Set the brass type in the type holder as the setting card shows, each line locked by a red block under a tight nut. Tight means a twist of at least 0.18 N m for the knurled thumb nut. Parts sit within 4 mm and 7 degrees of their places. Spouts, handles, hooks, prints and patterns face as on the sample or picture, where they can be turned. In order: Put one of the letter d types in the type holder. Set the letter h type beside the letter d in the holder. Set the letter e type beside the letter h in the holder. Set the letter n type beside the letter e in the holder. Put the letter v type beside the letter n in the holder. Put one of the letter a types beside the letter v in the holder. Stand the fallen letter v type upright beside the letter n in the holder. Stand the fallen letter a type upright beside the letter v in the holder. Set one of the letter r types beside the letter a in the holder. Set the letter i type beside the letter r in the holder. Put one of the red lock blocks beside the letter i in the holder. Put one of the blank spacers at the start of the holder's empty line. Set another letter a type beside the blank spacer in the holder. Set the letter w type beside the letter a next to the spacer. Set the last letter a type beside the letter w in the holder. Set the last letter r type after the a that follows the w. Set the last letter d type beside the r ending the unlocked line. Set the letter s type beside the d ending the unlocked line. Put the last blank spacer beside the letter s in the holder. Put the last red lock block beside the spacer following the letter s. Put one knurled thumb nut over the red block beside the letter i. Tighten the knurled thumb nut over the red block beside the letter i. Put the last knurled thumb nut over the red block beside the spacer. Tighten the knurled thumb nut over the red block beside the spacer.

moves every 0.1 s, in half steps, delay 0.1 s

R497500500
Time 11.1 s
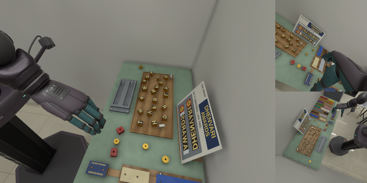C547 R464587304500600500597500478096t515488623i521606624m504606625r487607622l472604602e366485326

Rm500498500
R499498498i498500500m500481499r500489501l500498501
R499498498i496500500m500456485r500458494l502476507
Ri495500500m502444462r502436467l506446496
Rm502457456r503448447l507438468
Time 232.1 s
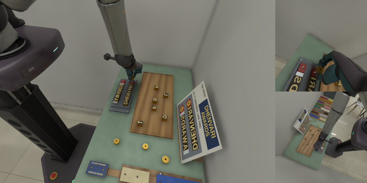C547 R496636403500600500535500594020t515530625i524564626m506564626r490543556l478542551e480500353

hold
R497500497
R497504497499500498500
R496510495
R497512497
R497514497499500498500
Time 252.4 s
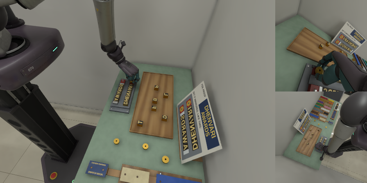C547 R496641403501600500583499445017t515528625i524560626m506560625r490542556l478542551e476509385

R497498503501634502500
R497498503501634502500
R498498501501624502500
R498498501501606502500t506523492i498489496
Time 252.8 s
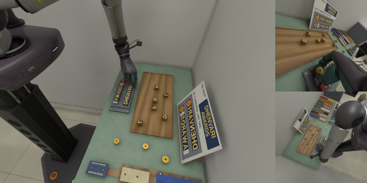C547 R496641403501600499523499403017t514529624i524561626m506562625r490543556l478542551e479517382

R498498501501578502500t503511497i499495498m500496498
R498498501501550502500t500499500i500501500m500499500
Rt500497500i500502500m500502500
R498498501501508502500t501496500i500504500m500504500
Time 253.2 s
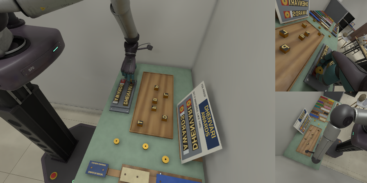C547 R496641402500600499481499402020t513527624i524562626m506563625r490543556l478542551e481521379

R497500503503482500500t501494500i500509500m500508500r500498502l500499502
R497500503501456502500t501496500m500508500r500498504
R496500501501424502500t501499500i500505500m501504500r500498507l501498506
R497498500500398500500l500499503
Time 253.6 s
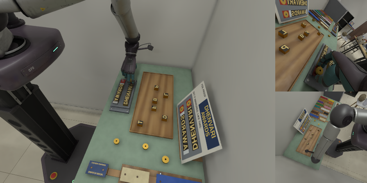C547 R496641403500600499492499400034t514522624i524570626m506571625r490541559l478541553e480519380

R497498500500380500500i500499500r500500503l501497504
R497498500500372500500m500499500r500500502l501499503
R496498501500368500500t500501500r500500502
R497498500500368500500r500500502
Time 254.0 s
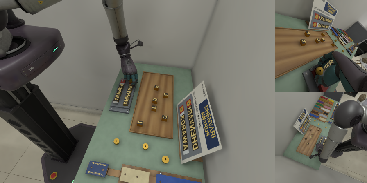C547 R496641403500600499555499417032t515523624i524570626m507570625r490541564l479539558e477511384

R496498501500368500500r500500502l500500501
R494498499501368502500l500500501
R494498499501368502500
R496498498501370502500
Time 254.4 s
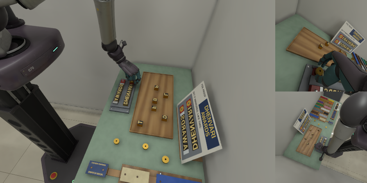C547 R496641403500600499597500477031t515524624i524570626m506570625r490541566l479539559e475505382

R496498498503370500500
R496498498503370500500
R497498500503372500500
R497498500503376500500e530520337
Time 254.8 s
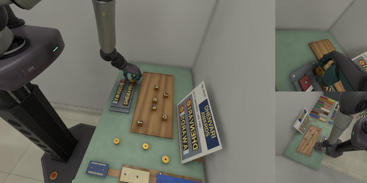C547 R495641403499600499588501548031t515524624i524570626m506570625r490541566l479539559e480504366

R499498498503384500500
R499498496504394499500
R503500495503402497500
R509498492502406496500e471672248
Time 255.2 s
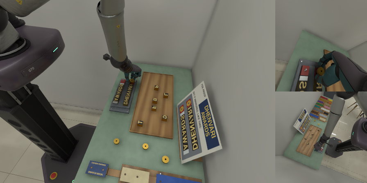C547 R493642404498600499540501592031t515524624i524570626m506570625r490541566l479539559e483512336

R517496492502406496500
R519494492503406497500t499503500i500495500m500496500
R512494496506408501500t499504500i500493500m500495500
R507494497506416501500m500495500
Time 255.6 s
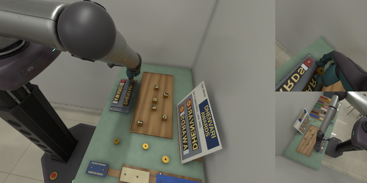C547 R495642403500600498487502599027t515526624i524567626m506568625r490541566l479539559e477541309

R503496500504438502500t500504500i500493499m500495500
Rt500499500i499498499m500495500
Rm500495500
R499498498t500503499i499497499m500499499
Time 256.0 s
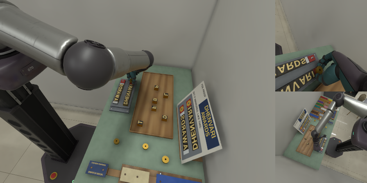C547 R496641403500600500455500589021t515527625i524564626m506563626r490541566l479539560e477547311

Rt501512497i499492498m500495497r500500498l500500499
Rt502519495i499489497m499492496r500500497l501500497
R499498498500508500500t501516496
R499498498500532500500r500500497l501501497
R497498497499558498500m500494498r500500497l501501497e494466477
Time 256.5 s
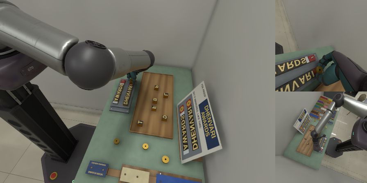C547 R496641403499600500456500590018t515529624i525563625m506561625r490541563l479539557e477547310

R497498497499582498500t502515496
R496500498499596498500t503516495r500500497l500500498
R493500501500596500500t504519494i497489496m500492496l500500498
R493498501503592500500t504521493i497487496m500491496r500501497l500500498e547304694
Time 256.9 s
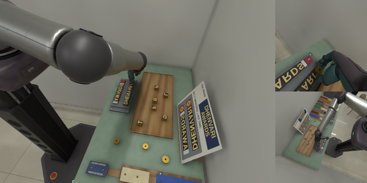C547 R496642403500600498500502600018t514529624i525562625m506561625r490541560l479540554e480530314

R496496501503588500500t505522493r500501497l500501498
R497496500502594499500e507380731
R500496497499604498500t509523493i498490497r500501498
R500496497497614497500
